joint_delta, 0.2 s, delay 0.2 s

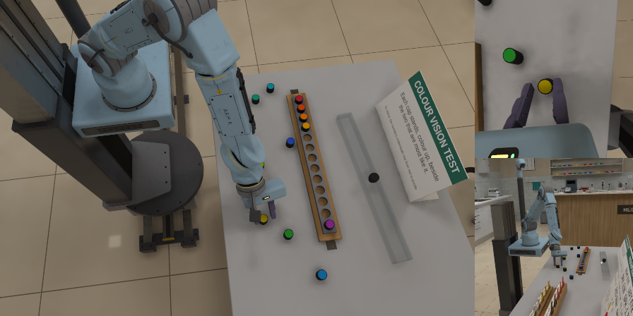R joints 41 42 -9 116 -129 17 -30, 386 -453 26, 12 -58 -81, -98 -19 0, 33. Torso joints 523. Base. Camera 320 -659 837, 4 42 -91, 99 -13 -2

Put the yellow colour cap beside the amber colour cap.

R500500500500500500500467 B500500500
